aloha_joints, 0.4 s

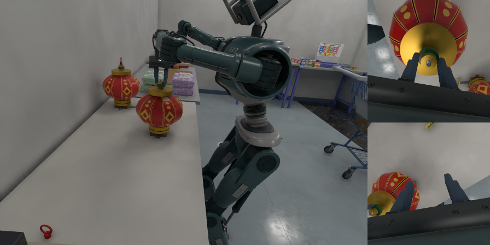R joints 101 89 -79 123 -88 94 62, 380 -387 1106, 31 0 -95, -44 -88 -15, 60. L joints 98 -10 -88 71 97 -93 153, 414 -137 1049, 0 0 -100, 95 -32 0, 36. Torso joints 420. Base. Camera 313 933 1319, -3 -91 -41, -100 -1 8
[1.711, -0.174, -1.532, 1.239, 1.696, -1.630, 2.666, 0.33, 1.762, 1.548, -1.370, 2.141, -1.529, 1.634, 1.081, 0.54, 0.420, 0.000, 0.000, 0.000]

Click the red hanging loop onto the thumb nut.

[1.711, -0.172, -1.531, 1.240, 1.698, -1.628, 2.873, 0.16, 1.763, 1.547, -1.370, 2.140, -1.529, 1.635, 1.081, 0.54, 0.419, 0.000, 0.000, 0.000]
